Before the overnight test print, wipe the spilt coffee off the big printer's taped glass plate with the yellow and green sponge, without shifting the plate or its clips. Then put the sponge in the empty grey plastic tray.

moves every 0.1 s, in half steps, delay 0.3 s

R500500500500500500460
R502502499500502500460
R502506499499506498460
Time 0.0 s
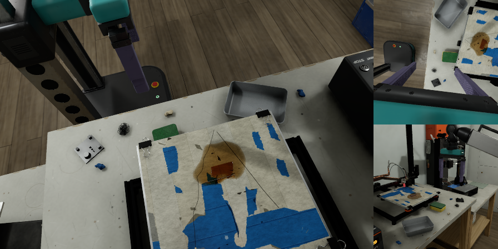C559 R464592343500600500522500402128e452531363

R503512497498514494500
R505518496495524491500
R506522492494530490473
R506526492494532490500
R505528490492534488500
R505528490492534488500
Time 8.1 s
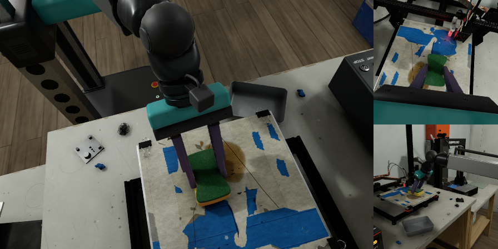C559 R496619291514587452404500472049e473562345

R552502511
R550504513
R544504521
R536502530
R518502540
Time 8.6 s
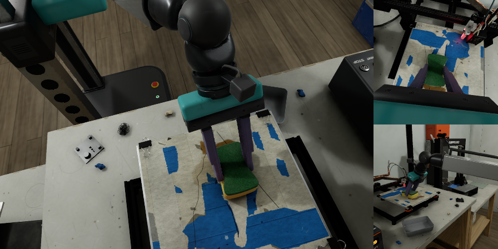C559 R509619294513587452404499472049e485562347

R499502545
R486502549
R478504542
R468504524
R457502505
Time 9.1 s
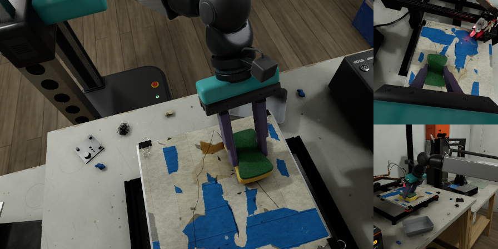C559 R515619302514586452404500472049e490562354

R451502495
R448504491
R450504490500502500500
R450502490
R448502489
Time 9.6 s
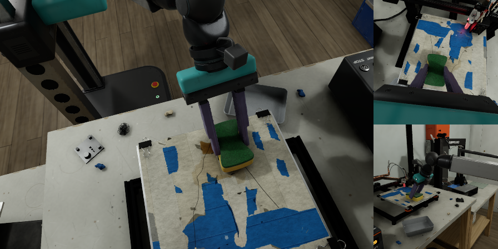C559 R506619306514586452404500472049e481562359

R448502489
R450500490
R455494493
R480474504
R504452515
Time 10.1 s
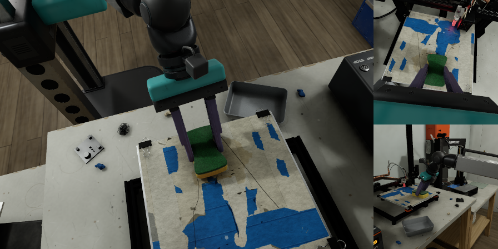C559 R494619304515586452404501472049e469562358

R514452517
R513468512501500502500
R507484505
hold
hold
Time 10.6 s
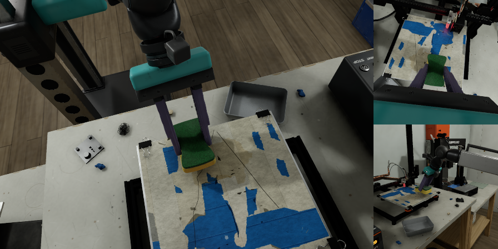C559 R489611305514586452404500473048e466555359

hold
R509500511500496500500
R521500524500490500500
R536500546500480500500
R549500564500472500500
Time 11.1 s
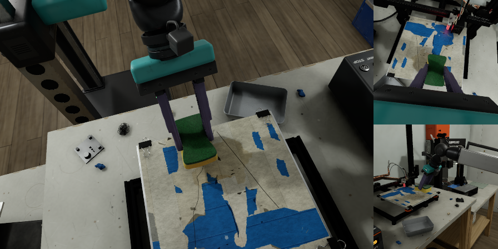C559 R490609306514587452404500472048e467553359

R557500577500468500500
R565500583500466500500
R567500585500464500500
R565500586500462500500
R567500588502462499500
